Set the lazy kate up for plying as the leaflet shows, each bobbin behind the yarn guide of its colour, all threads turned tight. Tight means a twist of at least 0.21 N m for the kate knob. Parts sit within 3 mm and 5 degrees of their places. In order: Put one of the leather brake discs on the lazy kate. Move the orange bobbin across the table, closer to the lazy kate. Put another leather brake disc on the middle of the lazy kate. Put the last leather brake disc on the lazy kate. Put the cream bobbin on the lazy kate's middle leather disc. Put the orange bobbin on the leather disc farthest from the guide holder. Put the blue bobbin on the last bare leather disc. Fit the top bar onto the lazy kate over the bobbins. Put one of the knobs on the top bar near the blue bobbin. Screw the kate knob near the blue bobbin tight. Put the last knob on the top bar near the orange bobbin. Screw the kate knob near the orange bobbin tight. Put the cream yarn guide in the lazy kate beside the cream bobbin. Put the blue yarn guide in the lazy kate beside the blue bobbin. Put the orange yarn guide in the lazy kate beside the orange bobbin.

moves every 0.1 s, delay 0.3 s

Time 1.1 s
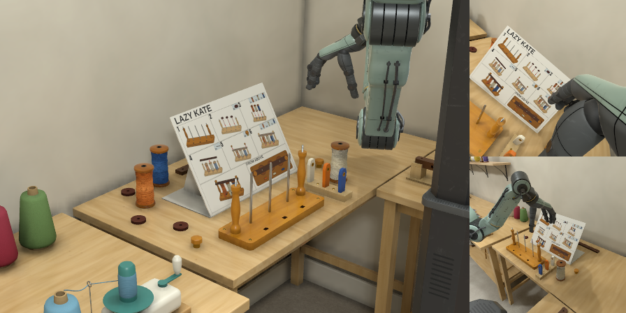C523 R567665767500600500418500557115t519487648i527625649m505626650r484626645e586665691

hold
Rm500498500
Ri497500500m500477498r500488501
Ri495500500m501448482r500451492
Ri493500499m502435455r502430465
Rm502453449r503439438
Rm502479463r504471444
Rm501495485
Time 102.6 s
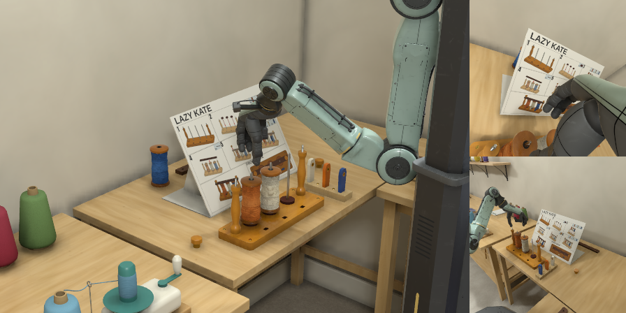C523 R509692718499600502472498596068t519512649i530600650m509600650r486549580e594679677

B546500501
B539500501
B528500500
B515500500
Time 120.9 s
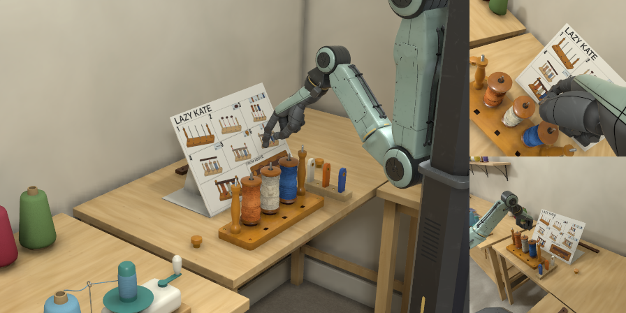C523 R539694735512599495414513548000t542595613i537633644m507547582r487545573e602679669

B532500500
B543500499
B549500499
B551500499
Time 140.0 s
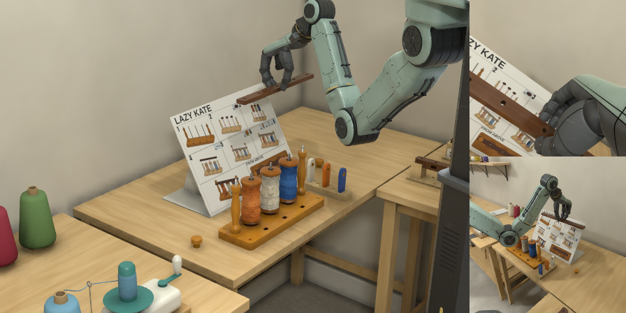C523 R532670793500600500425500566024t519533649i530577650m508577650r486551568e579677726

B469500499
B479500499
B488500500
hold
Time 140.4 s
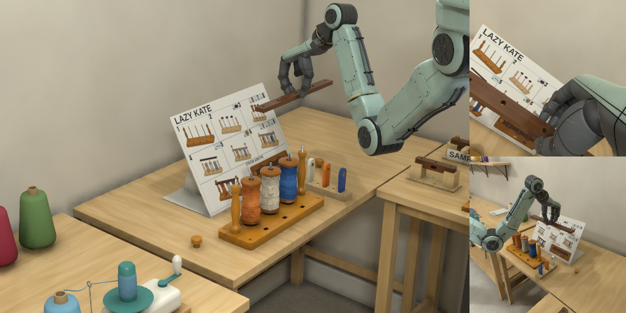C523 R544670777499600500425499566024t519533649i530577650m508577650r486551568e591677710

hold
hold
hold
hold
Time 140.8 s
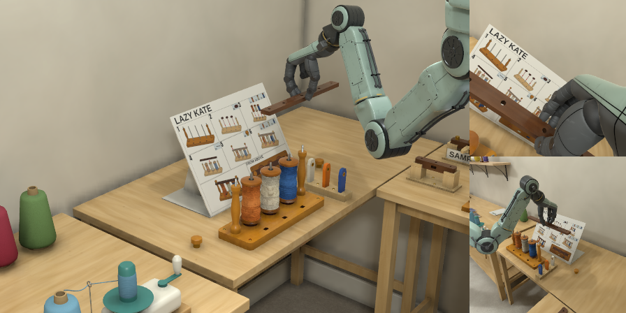C523 R546670774500600500425500566024t519533649i530577650m508577650r486551568e595677705

hold
hold
R495505491
R489511479
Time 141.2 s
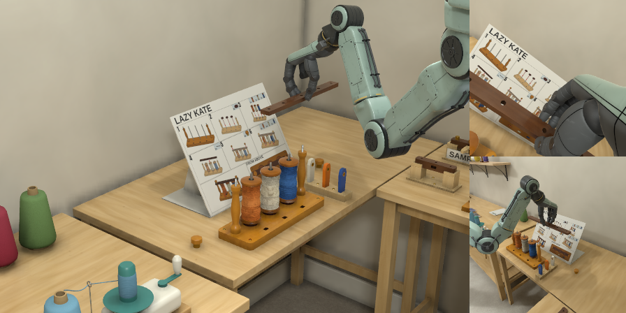C523 R546670774500600500425500566024t519533649i530577650m508577650r486551568e595677705

R483517468
R480521462500499500500
R479523459
R479523459
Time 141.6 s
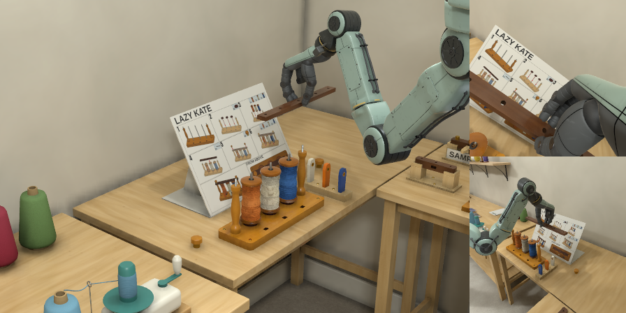C523 R543674768500600500425500566024t519533649i530577650m508577650r486551568e594679701

R479523459500499500500
R478523459
R478523459499499500500
R481522462
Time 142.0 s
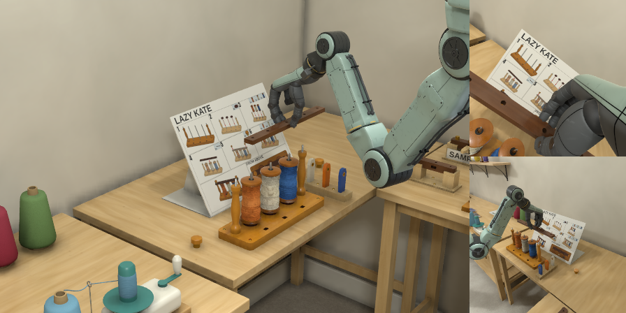C523 R533684750500600500424499565024t519533649i530577650m508577650r486551568e593688687

R487521475
R493519488
R498511496
hold
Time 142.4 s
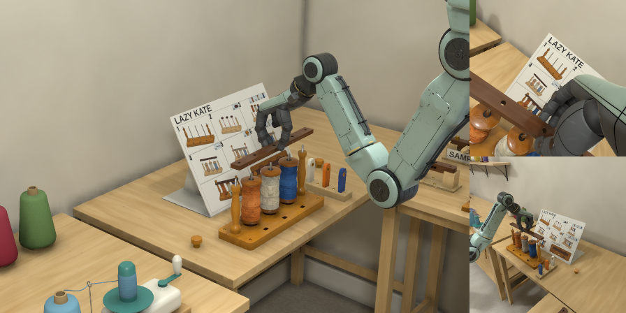C523 R525694733500600500423500564024t519533649i530577650m508577650r486551568e594694673

hold
hold
R500500500
R500500500501500501500
R500501500502500502500
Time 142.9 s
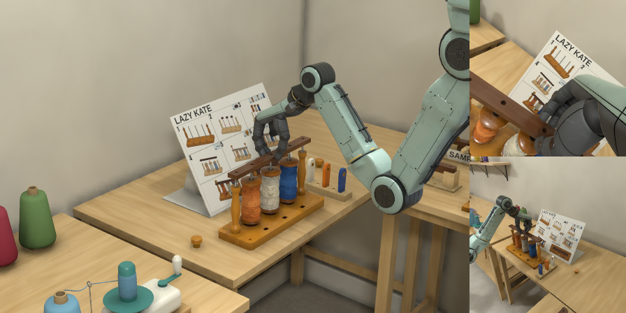C523 R524698732500600500423500564024t519533649i530577650m508577650r486551568e595696669

R500503500502500502500
R501506500
R501508500
R500509500
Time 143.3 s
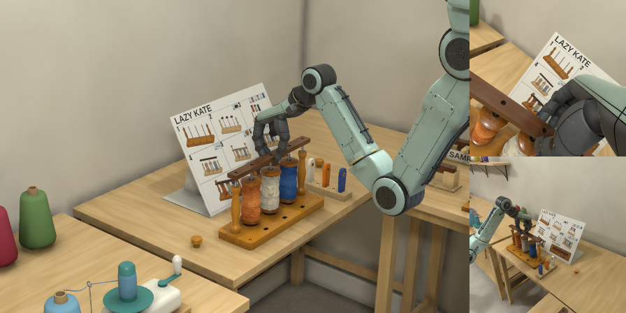C523 R523699732498600502423497564024t519533649i530577650m508577650r486551568e596697668

R500510500
R500511500
R500509500
R500503500501501501500t501518495i499489497m499491496
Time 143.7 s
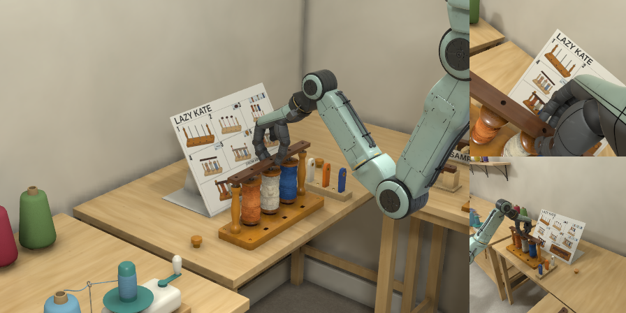C523 R523702732497600502423497564024t519533649i530577650m508577650r486551568e598698666

R500500500
R500500500500500500500
hold
R500500500
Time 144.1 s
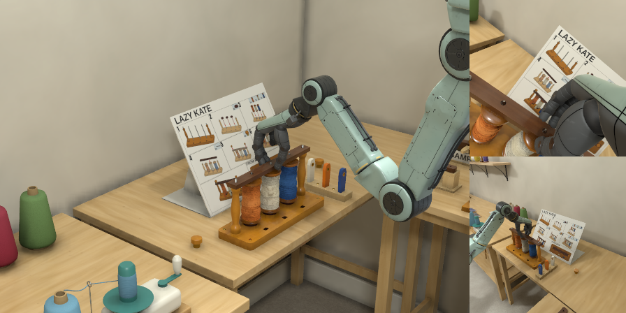C523 R523705732497600503424496565024t519533649i531577650m508577650r486551568e600699664

Rt501510498i500495499m500495499
Rt500501500i500500501m500499500
Rt500499500i500501500m500501500
hold
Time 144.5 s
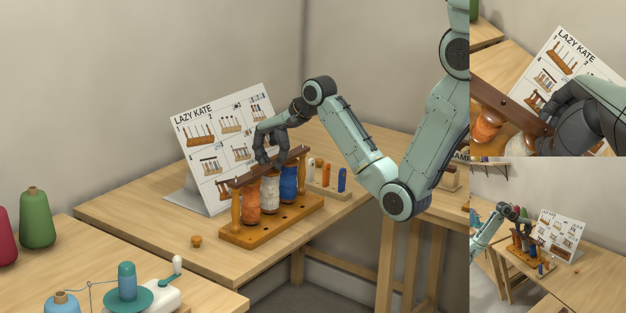C523 R523705732497600502424496565025t519533649i531576650m507577649r486551568e600699664

Rt500499499i500501499m500501499
Rt500499500m500501500
Rt500496500i500505500m500505500r500500501
Rt501492500i500509500m500508500r500498506
Rt501494500r500499506
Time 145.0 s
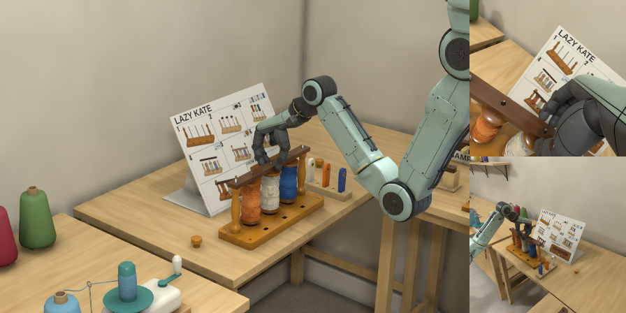C523 R523705732497600502424496565029t519531648i531579650m507579649r486551568e600699664

Rt501497500m501504500r500499506
Rr500499506
Rr500499505
R500494500m500501500r500499504
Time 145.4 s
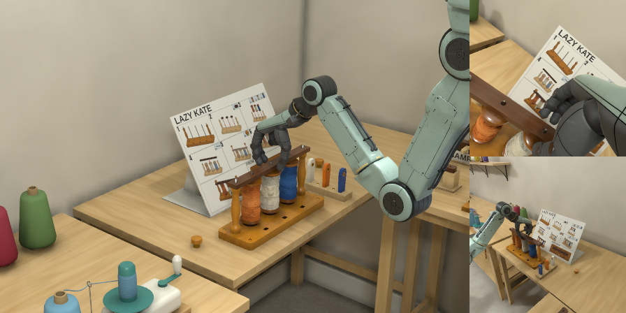C523 R523705732497600502424496565044t519524649i531587650m507587649r486550573e600699664

R500482500
R498476509
R496479525499501499500
R495490538499502499500
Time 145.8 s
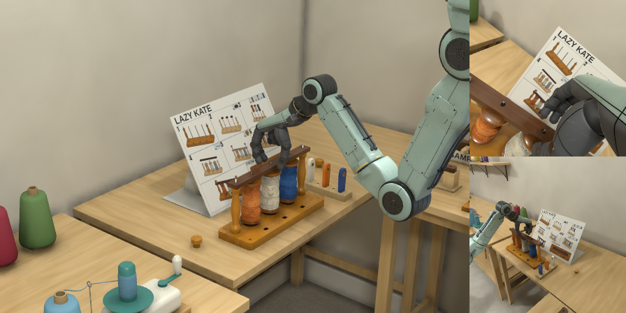C523 R523703732497600502424496565044t520524649i531588650m508587650r486549579e600699665

R494504546500502500500
R497514548500502500500
R502517547
R508517546501501500500
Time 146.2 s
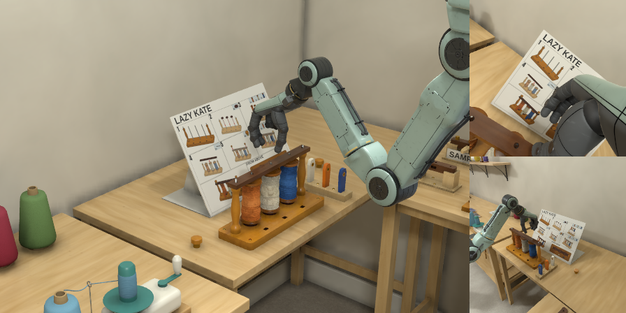C523 R522697744498600502425497566044t520524649i531588650m508588650r486548579e593694674

R515518545501502500500
R521519543
R526519540501502500500
R529519538
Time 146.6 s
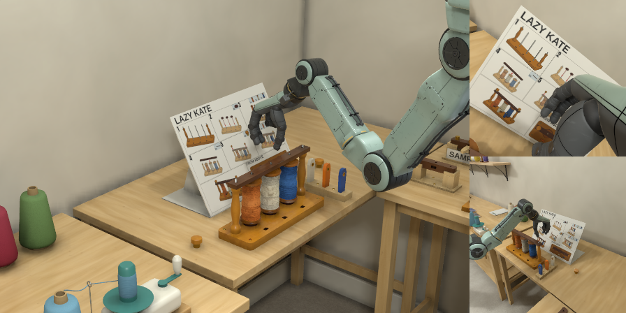C523 R524704765499600501426498567044t520524649i531588650m508588650r486548579e592689684

R530519537501502500500
R531519537
R531518537500501500500
R530518538500502500500
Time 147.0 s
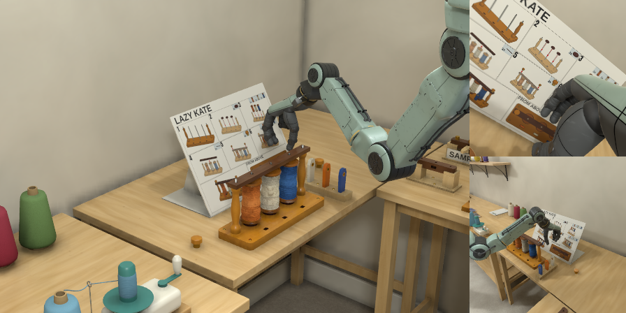C523 R535712782499600501428499569044t520524649i531588650m508588650r486548579e596686692

R530518537
R531518537501502500500
R530518537
R529517535501501499500
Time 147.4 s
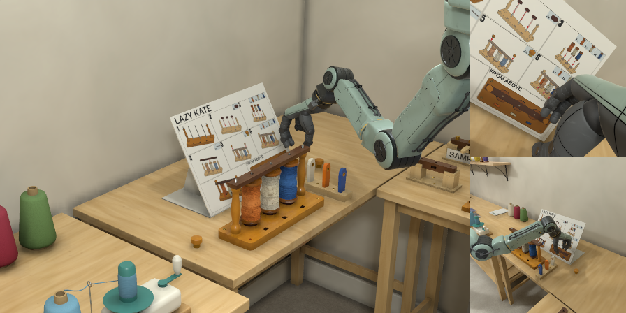C523 R549720799499600500429499571044t520524649i531588650m508588650r486548579e601682700

R527516533501501499500
R523515528501502500500
R515516519
R508514510
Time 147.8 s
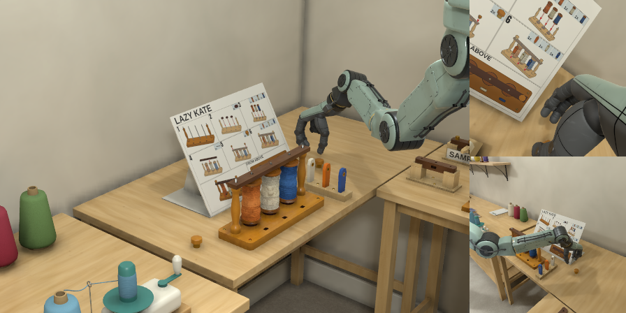C523 R562728814500600500430500572044t520524649i531588650m508588650r486548579e605674711

R502508503
R500502500500500499500
hold
hold
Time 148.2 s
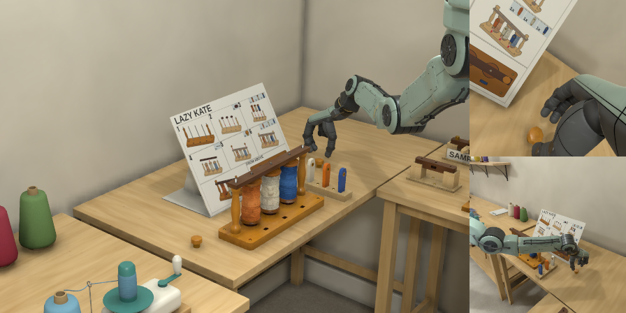C523 R568734822499600500432499573044t520524649i531588650m508588650r486548579e608666719

R499509500
R499516500
R499517500
R500514500
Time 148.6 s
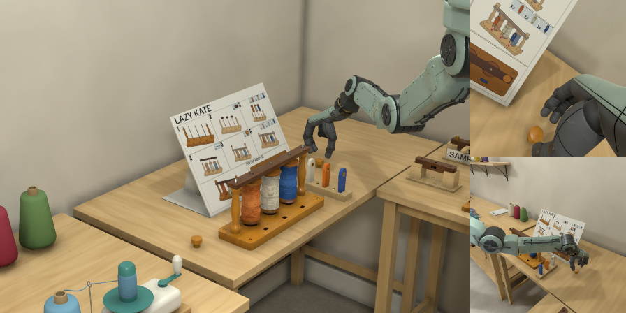C523 R568735822500600500432500573044t520524649i531588650m508588650r486548579e608666719

R500509500
hold
hold
hold
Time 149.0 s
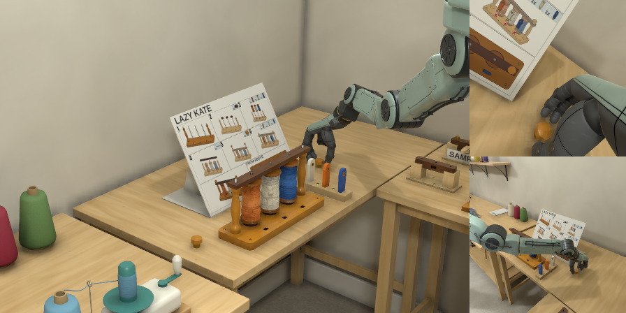C523 R568742821500600500432500573044t520524649i531588650m508588650r486548579e607663721

Rt500502500i499497500m500499500
Rt500505500i499494500m500495500
hold
Rt500504500i500494500m500496500
Rt500504500i500494500m500495500
